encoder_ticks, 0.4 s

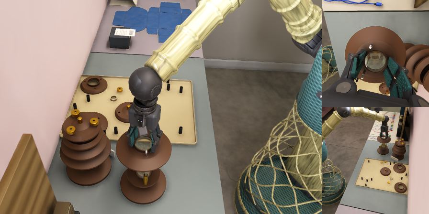R joints 132 -1 12 72 -11 -62 -28, 906 -117 1043, 0 -2 -100, 67 -74 1, 60. Torso joints 602. Base. Camera 1189 420 1765, -39 -62 -69, -87 49 5
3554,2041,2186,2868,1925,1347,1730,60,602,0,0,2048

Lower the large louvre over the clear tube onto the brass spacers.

3515,2036,2178,2890,1919,1413,1736,51,602,0,0,2048
